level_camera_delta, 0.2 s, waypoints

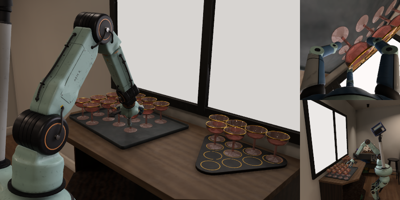R -89 499 1409, 0 71 71, 0 -71 71, 79, tips 0 -32 147, 48 27 147, -48 27 147. Base. Camera 581, 0 28 96, 100 -2 0

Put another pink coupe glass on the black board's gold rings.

R500500500500500500485t500500500i492499500m506497500 B500500500
